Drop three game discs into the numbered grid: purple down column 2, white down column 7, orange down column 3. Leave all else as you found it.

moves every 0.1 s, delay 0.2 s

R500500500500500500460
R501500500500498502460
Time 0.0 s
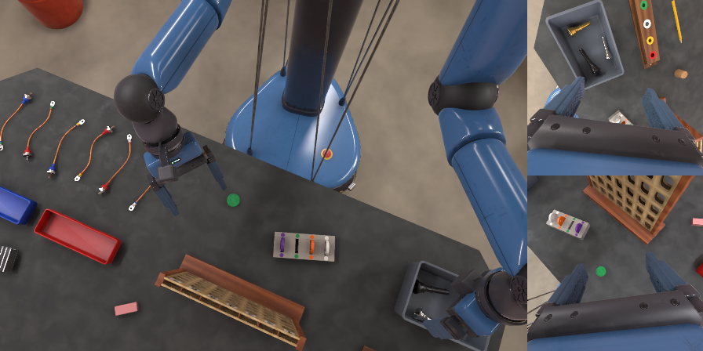C578 R468679277528579445413497451094e481644383 L581667227497597477421484441094e582639315

R504500499499495505460
R507500497498492508500
R509501497498489511460
R509501497498487513460
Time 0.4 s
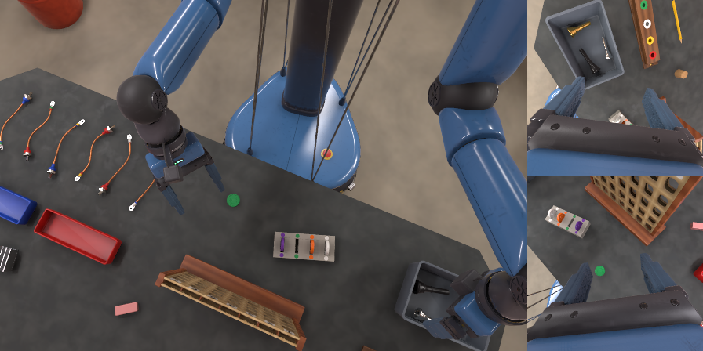C578 R469679277527579446416492447071e481644383 L581667227497597477421484441094e582639315

R509501496497487513472
R509501496497487513500
R510501496497488512500
R510501496498488512500
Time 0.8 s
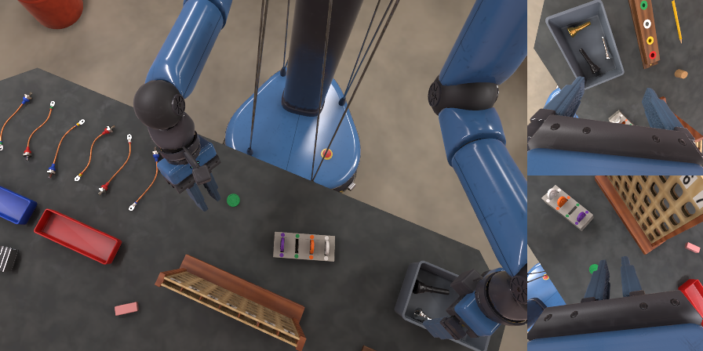C578 R473679275521582447430475433022e480644383 L581667227497597477421484441094e582639315

R509501496498487513500
R509501496497487513500
R510501497497487513500
R510501497498487513500
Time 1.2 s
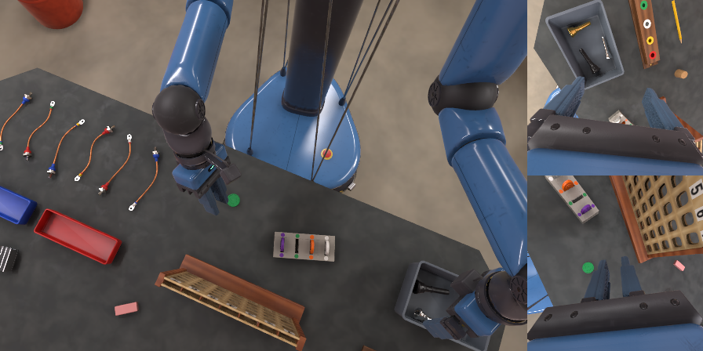C578 R478680273515584448451460422022e478644383 L581667227497597477421484441094e582639315

R510501496498487512500
R509501496497488512500
R509501496497488513500
R510501496498487513500
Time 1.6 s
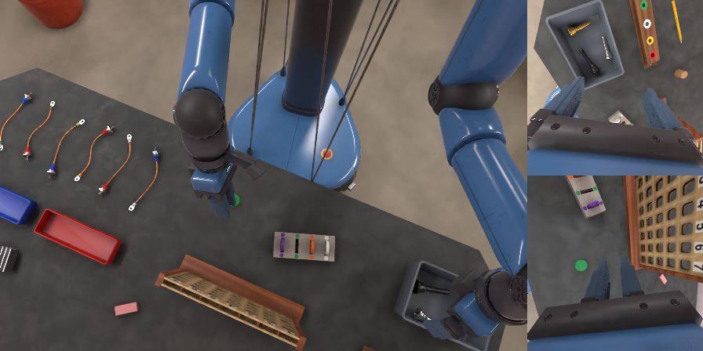C578 R482680272509584447476450417022e477644382 L581667227497597477421484441094e582639315

R510500496498487512500
R509500495497487512500
R509500495497487513500
R510501496498488513500
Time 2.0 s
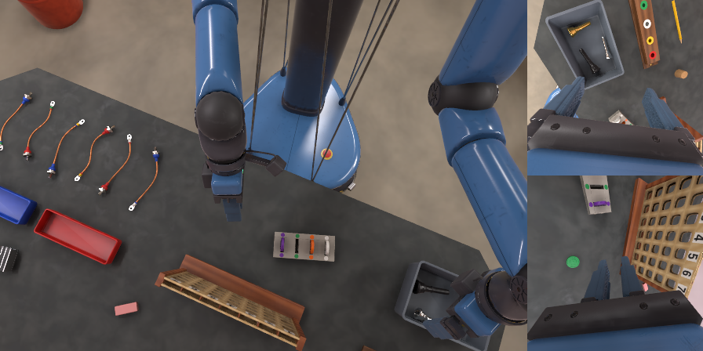C578 R486681270503583445503445417022e476644381 L581667227497597477421484441094e582639315

R510501496498488513500
R510500495497487512500
R510500495497487512500
R510501496498487513500
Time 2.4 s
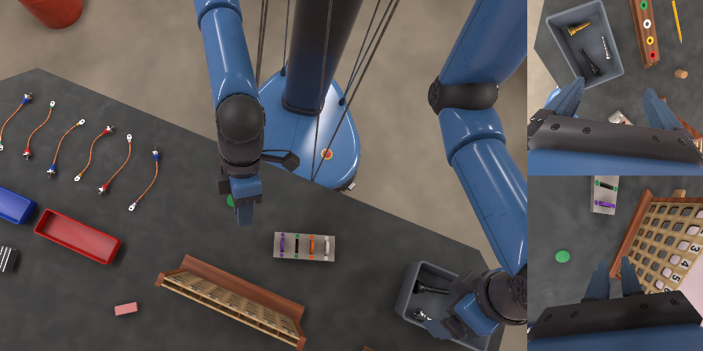C578 R491681268498581442530445422022e475644380 L581667227497597477421484441094e582639315

R510500496498487513500
R510500496497487512500
R510500495497487512500
R510500495498488513500
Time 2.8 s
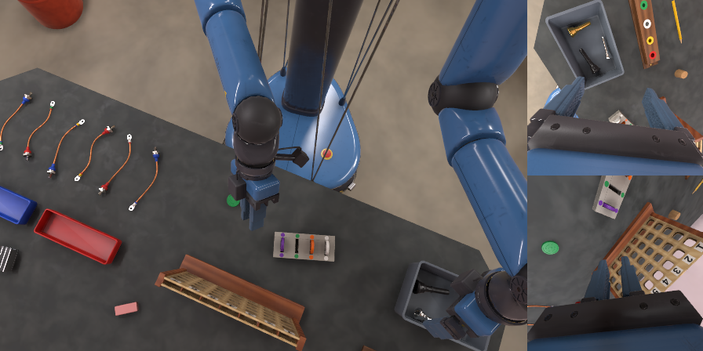C578 R495681266494578438555450433022e475644378 L581667227497597477421484441094e582639315

R510500496498488513500
R510500496497487513500
R510500495497487513500
R511500495498487512500
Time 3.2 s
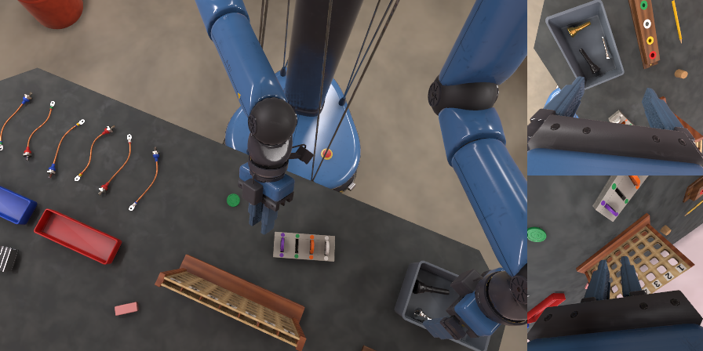C578 R499682264492574433576461447022e475644377 L581667227497597477421484441094e582639315

R511500496498487512500
R511500496497487513500
R511500495497488513500
R510500495498488512500
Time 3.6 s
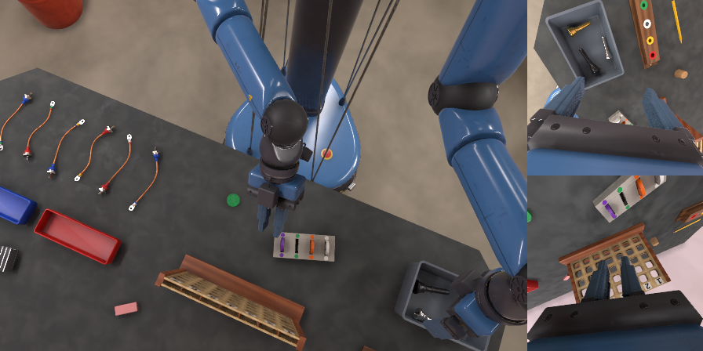C578 R504682262491570429591476466022e475644375 L581667227497597477421484441094e582639315

R510500495498487512500
R509500497498489511500
R507500498498492508500
R505500498499495505500
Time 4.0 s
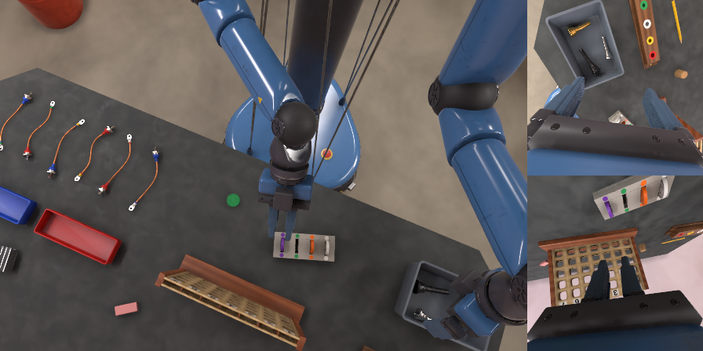C578 R509682259492565425599494484022e475645374 L581667227497597477421484441094e582639315

hold
R500500500500499501500
hold
hold
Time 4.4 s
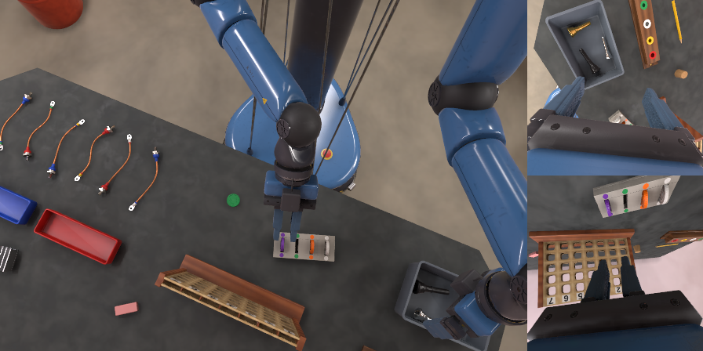C578 R511682259493564423600500490022e476645373 L581667227497597477421484441094e582639315

hold
R500502501 L500502500
R500509500e500509500 L500509500e500509500
R501517500e500518500 L500517501e500518500
R500523500e500522500 L500523501e500522501
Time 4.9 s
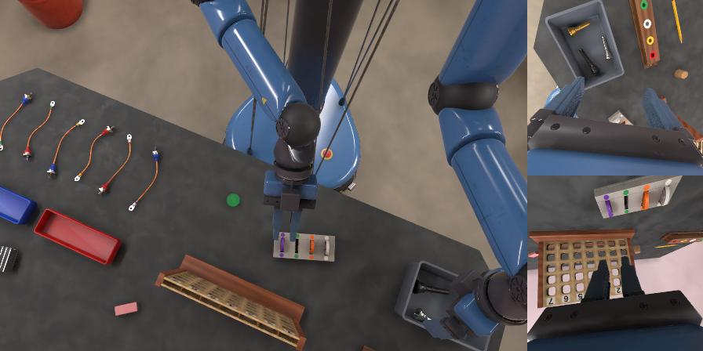C578 R510683259493564423600500491022e476645373 L581668227497597476421483441094e582639315

R500524500e500521500 L500524499e500521501
R500523500e500520500 L500523500e500521501
R500520500e500520500 L500520500e500520500
R500517500e500520500 L500517500e500520499
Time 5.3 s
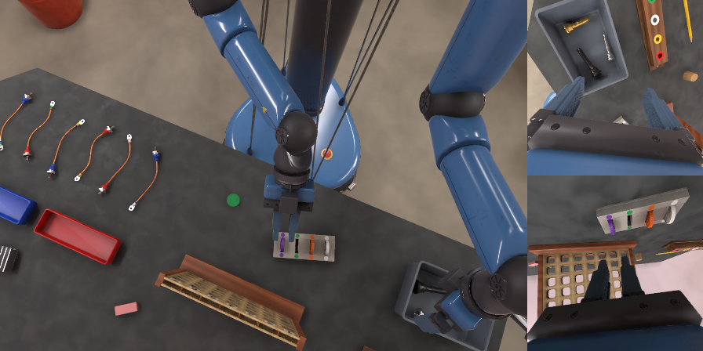C578 R510692259493564423600500491022e476653373 L581677227497597477421484441094e582648316

R500511500e500518501 L500510500e500517498
hold
L500500500
hold
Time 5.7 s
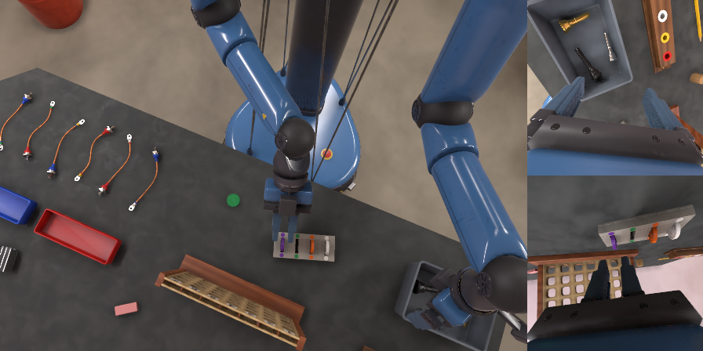C578 R511700259493564423600500491022e476662373 L581684227497597477421483441094e582656315

R500500501
hold
R500502498
R501507492500498499500
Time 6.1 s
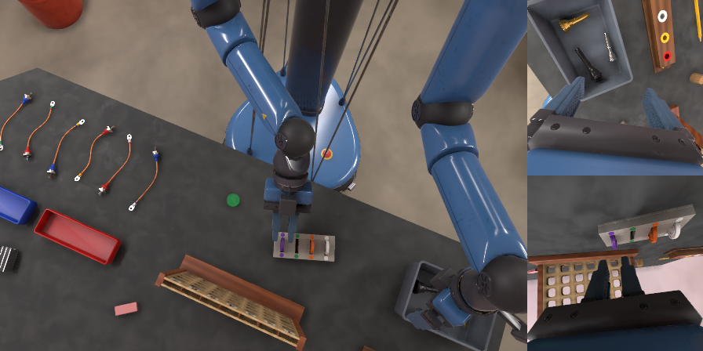C578 R511699259493564423600500491022e476662373 L581684227497597477421483441094e582657315

R501511488
R500513488499499500500
R500513491
R500510495
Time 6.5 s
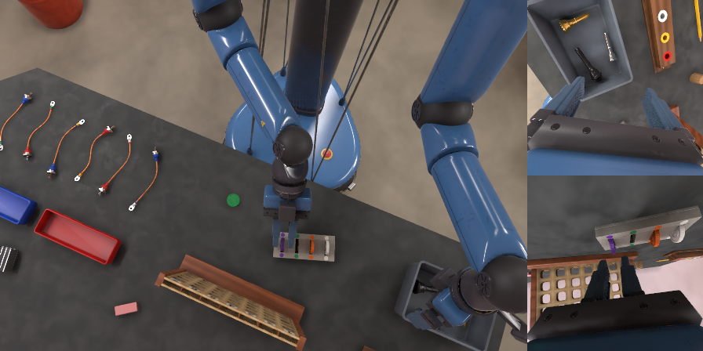C578 R511703255495564423600499493022e477662371 L581684227497597477421484441094e582657315

R500507497
R500507497
R500506498
R500503499
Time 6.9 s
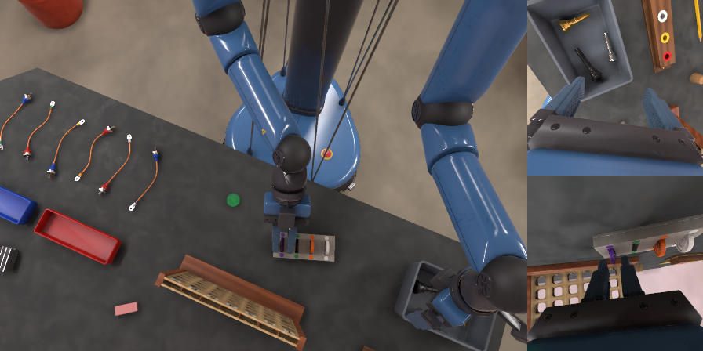C578 R511707253495563423600500493022e478662369 L581684227497597477421484441094e582657315

hold
hold
R499500501500500500478
hold
R500500500
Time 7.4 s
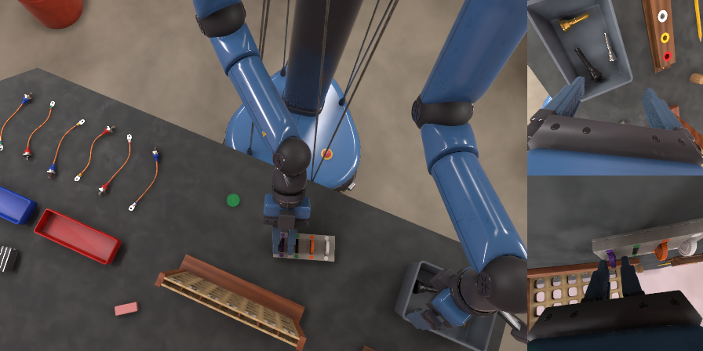C578 R511709252495563423600500493022e478662368 L581685227497597477421484441094e582657315

hold
hold
hold
hold
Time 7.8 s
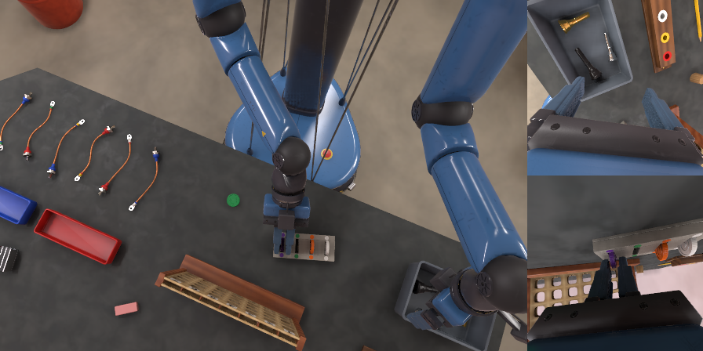C578 R511709252495563423600500493008e478662368 L581684227497597477421484441094e582657315

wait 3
R500491500
R500481500500499500500
R501477500500495500500
R502476499501490500500
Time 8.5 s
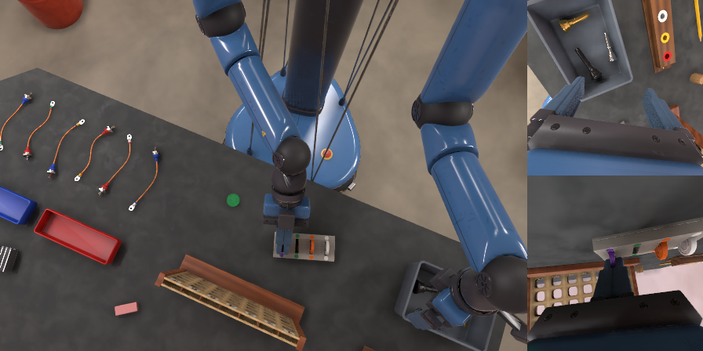C578 R511707252495563423600500493005e478662369 L581685227497597477421484441094e582657315

R502472495501485500500
R500470491501483501500
R499471487500483501500
R499472484500483501500
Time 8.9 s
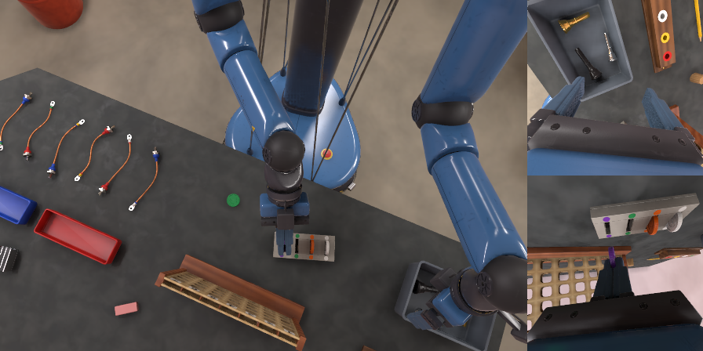C578 R511696251506564424600500507005e477662370 L581684227497597477421483441094e582657315

R498473483501483501500
R498472482501483501500
R498473482501483500500
R497473482501483500500
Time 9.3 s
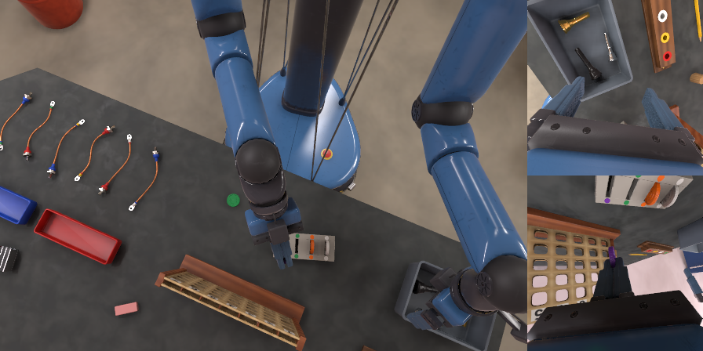C578 R511684245524565428594501533005e479662363 L581684227497597477421483441094e582657315

R497473483501483501500
R497473483501483501500
R497474483501483501500
R497474483501483501500
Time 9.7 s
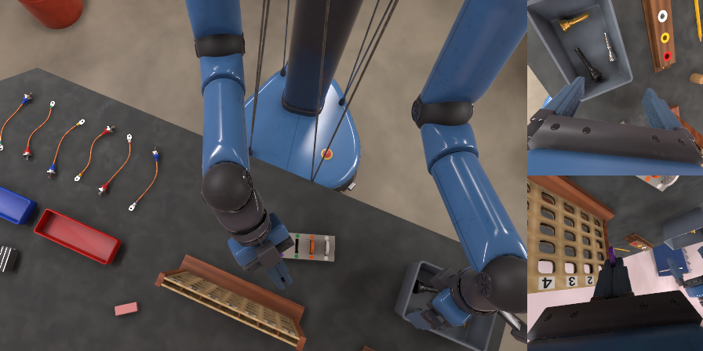C578 R510672237542566438583501556005e479659349 L581684227497597477421483441094e582657315

R497475482502483501500
R496478481502483501500
R496486479501483501500
R496494477501483500500
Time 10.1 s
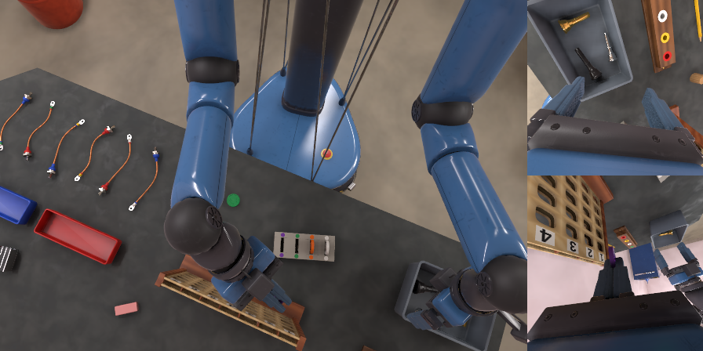C578 R508660229555568452565501576005e476652331 L581684227497597477421483441094e582657315

R494500479501486500500
R494504484500490501500
R496504491500495501500
R498502497500498500500
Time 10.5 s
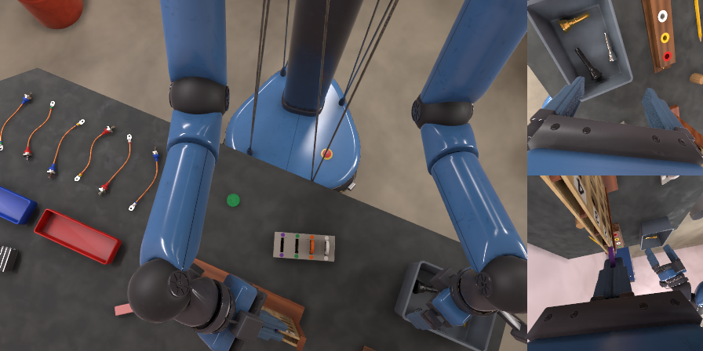C578 R506657219565569468544499590005e473641314 L581685227497597477421484441094e582657315

hold
hold
hold
hold
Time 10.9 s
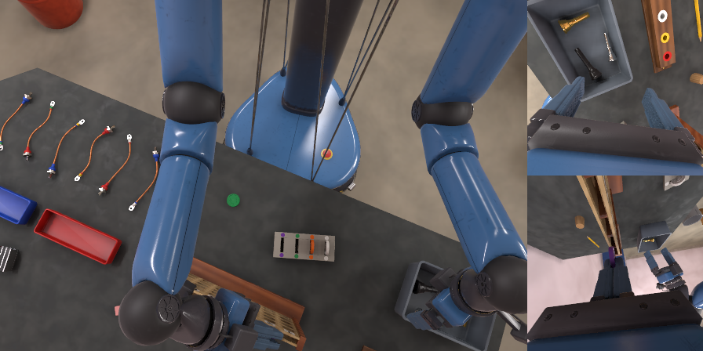C578 R505658217567569472539500592005e472638310 L581685227497597477421484441094e582657315

hold
R501501501
R502503501
R502505500
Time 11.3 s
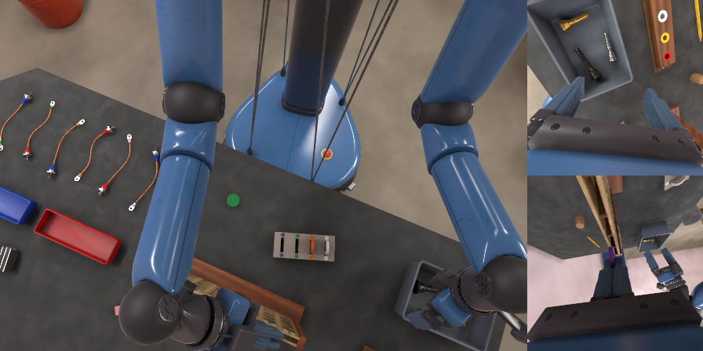C578 R505658217566569472539500592005e472638311 L581685227497597477421484441094e582657315

R501505500
R500505501
R500505501
R500505500
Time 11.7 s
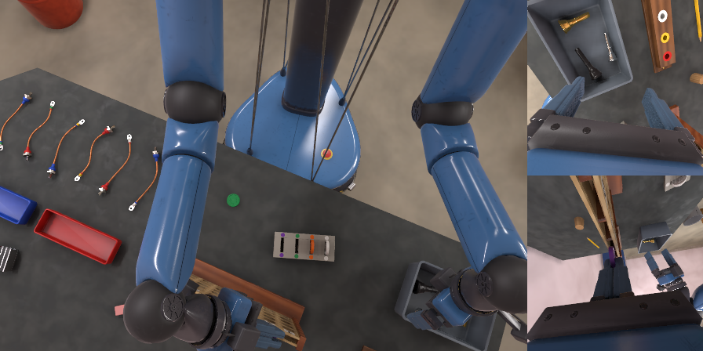C578 R506660217567569472539500592005e472639311 L581684227497597477421483441094e582657315

R500504500
R500502500
hold
hold
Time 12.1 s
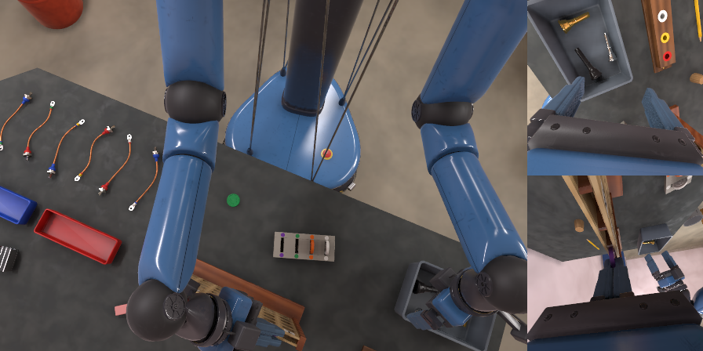C578 R506663217567569472539500592005e472639311 L581685227497597477421484441094e582657315

R500500500500501500517
hold
hold
hold
hold
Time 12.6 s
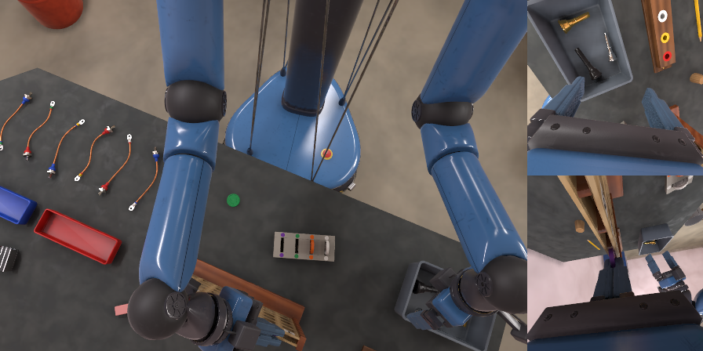C578 R506663217566569471540500592005e472640312 L581685227497597477421484441094e582657315

hold
R500498501
R501492502500504500500
R505487504499508500500
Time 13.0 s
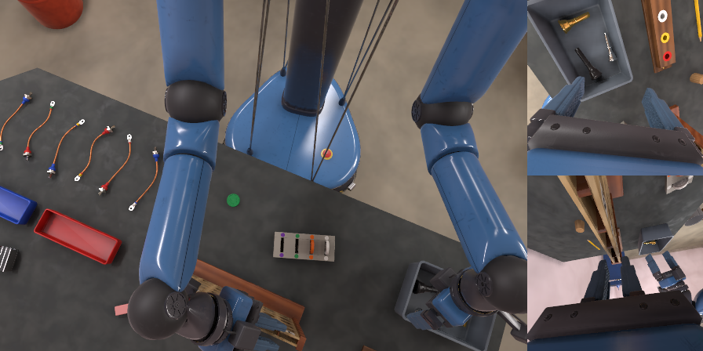C578 R506663217566569471540500592022e472640312 L581685227497597477421484441094e582657315

R513491511499512500500
R520498519499516499500
R523506524499517499500
R523512526499517499500
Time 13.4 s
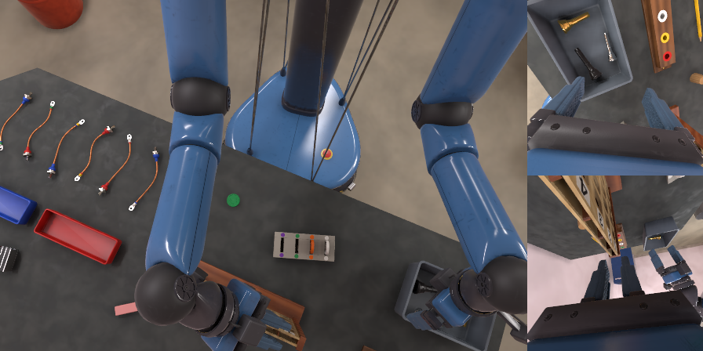C578 R509659219563569463550500587022e475644317 L581685227497597477421484441094e582657315

R521516525498517499500
R520518525498517499500
R519520525499517499500
R518521525499517499500
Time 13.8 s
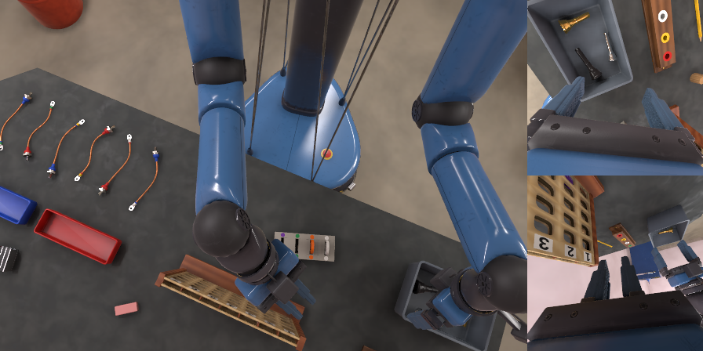C578 R518664230551567447571501570022e480654335 L582684227497597477421483441094e582657315

R518522526499518499500
R518521526499518499500
R518521526498517500500
R517522526498517500500
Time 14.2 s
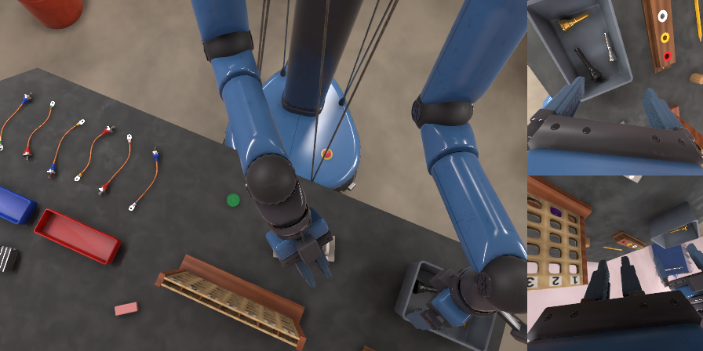C578 R526673241536566434587501549022e483660353 L581685227497597477421484441094e582657315

R516524524499517499500
R514525520499517499500
R510527513499517499500
R505529506499517499500
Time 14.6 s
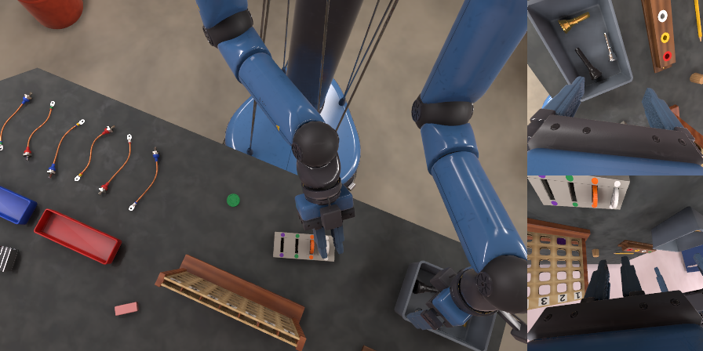C578 R534683253518564425597501524022e482661363 L581684227497597477421484441094e582657315

R501527500499515499500
R499523497499511499500
R498514498500506499500
R499505499500503500500
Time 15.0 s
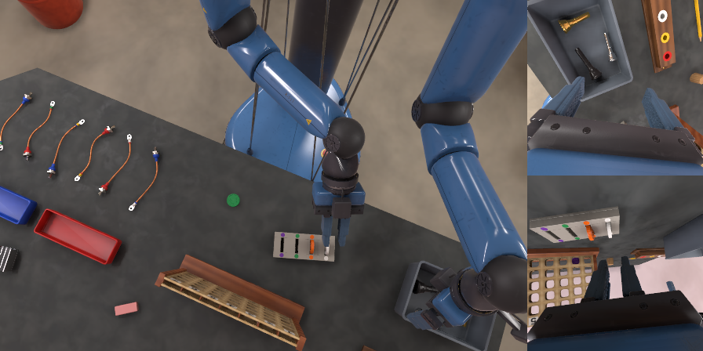C578 R537695256499562422600501499022e485661362 L581684227497597477421484441094e582657315

hold
hold
R500500500
hold
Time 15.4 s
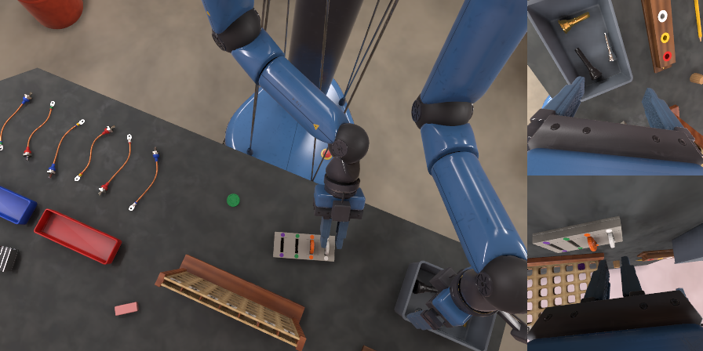C578 R536699255494562422600500493022e486661361 L581684227497597477421484441094e582657315

R500501499
R500509495
R499516491
R499516491
R499513493
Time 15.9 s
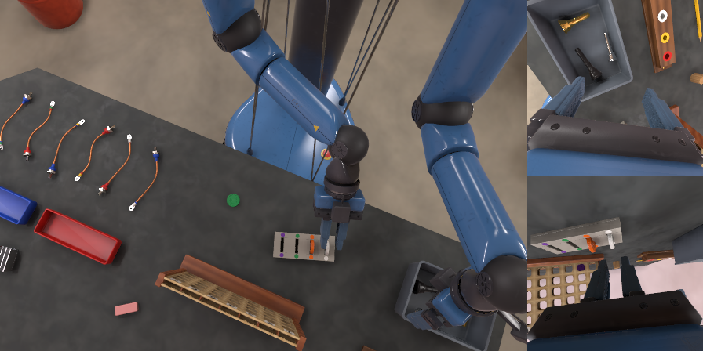C578 R537701254494562422600500493022e487661360 L581684227497597477421483441094e582657315

R499511495
R500509497
R500506498
hold
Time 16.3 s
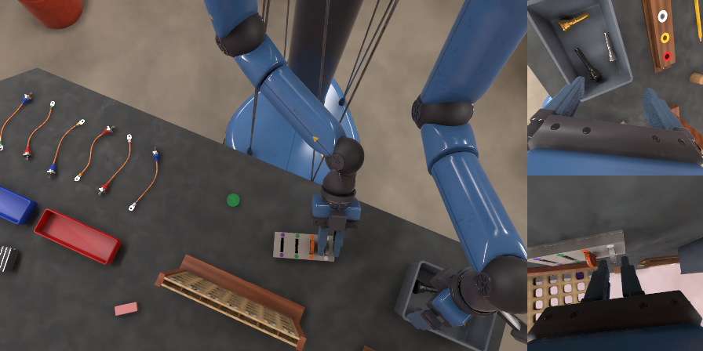C578 R536707251494562422600500493022e488660357 L581685227497597477421484441094e582657315

hold
R500499501500500500478
hold
hold
hold
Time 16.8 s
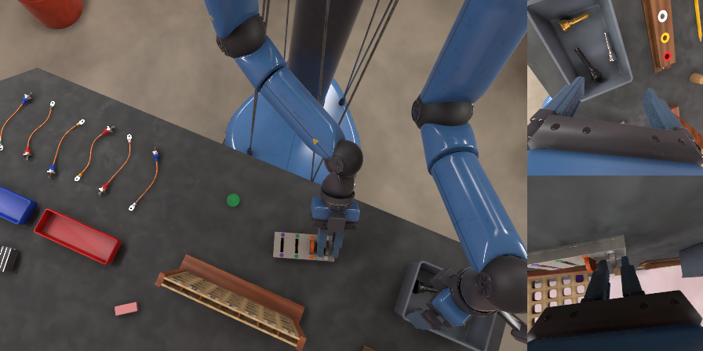C578 R536709250494562422600500493022e489660357 L581685227497597477421484441094e582657315

hold
hold
hold
hold
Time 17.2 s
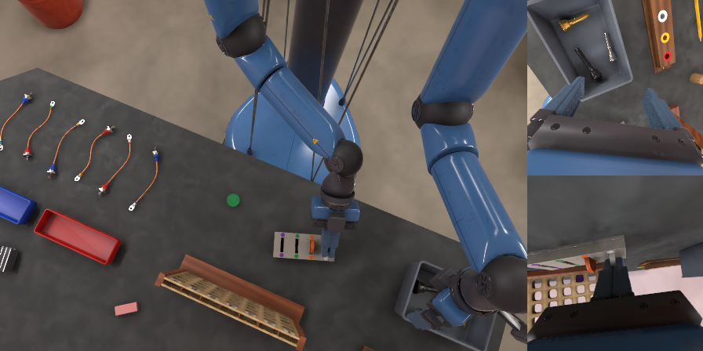C578 R536709250494562422600500493005e489660357 L581685227497597477421483441094e582657315

R500491500
R500481500500499500500
R499472499500494500500
R495467498500489500500
R484466495499486499500
